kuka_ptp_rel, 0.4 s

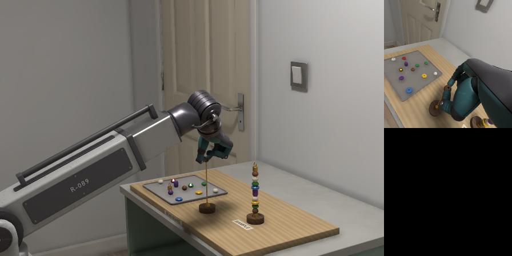R joints 1 111 90 30 -83 -14, 646 117 166, -14 31 -94, 91 41 0, 0, tips 18 34 104, 19 60 104, 6 33 77, -8 30 70, -17 31 63. Torso joints 481. Base. Camera -90 -1268 615, 44 87 -22, 89 -45 -3

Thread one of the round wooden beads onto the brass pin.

PTP_REL {A1 -0.01, A2 -4.45, A3 -14.7, A4 0.36, A5 3.83, A6 -2.29}
